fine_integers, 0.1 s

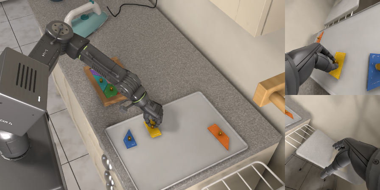R 461 -333 1184, 0 0 -100, 100 0 0, 81, tips 13 -10 103, 18 89 104, 3 90 105, -11 90 102, -24 88 86. L 482 205 940, 1 0 -100, -77 64 0, 3, tips 13 -27 105, 13 -48 106, 6 -37 59, -8 -34 53, -18 -33 48. Base. Camera 159 -494 1937, 25 63 -73, 93 -37 0
46068,-33343,118436,-22197,-22198,19,8060,1255,-1035,10329,1774,8899,10427,331,8962,10528,-1054,8990,10218,-2366,8784,8576,48187,20496,93970,-13272,28399,-21,268,1272,-2705,10453,1331,-4805,10554,554,-3661,5936,-835,-3408,5290,-1767,-3307,4791,0,0,0

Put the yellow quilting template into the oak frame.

46030,-33349,118453,-22202,-22205,13,8060,1252,-1034,10329,1776,8898,10428,330,8961,10529,-1056,8989,10218,-2368,8783,8577,48046,21881,96790,-13335,28370,-15,0,1345,-3349,10276,1427,-4097,10319,553,-3665,5701,-853,-3408,5109,-1775,-3308,4640,4,-13,-2
